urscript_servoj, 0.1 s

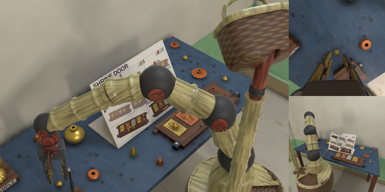R joints -29 22 27 75 0 56 80, 595 314 65, -1 -1 -100, -78 -62 1, 40. Torso joints 92. Base. Camera -198 1003 1422, 38 -62 -69, -85 -52 1
servoj([-0.5062, 0.3876, 0.4680, 1.3166, 0.0031, 0.9792, 1.4041])
rq_move(177)
set_torso([0.092])
set_base([0.000, 0.000, 0.0000])

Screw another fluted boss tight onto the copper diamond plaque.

servoj([-0.5005, 0.4089, 0.4832, 1.3162, 0.0032, 0.9421, 1.3986])
rq_move(176)
set_base([0.000, 0.000, 0.0001])
